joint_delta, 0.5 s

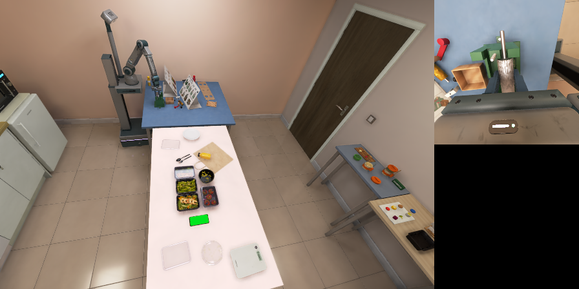R joints 18 29 -26 128 26 28 29, 354 -250 143, 0 0 -100, -100 5 0, 30. Torso joints 593. Base. Camera 398 -2323 1430, 27 64 -72, 96 -26 13

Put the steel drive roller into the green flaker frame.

R513515515501514483487490 B500500500
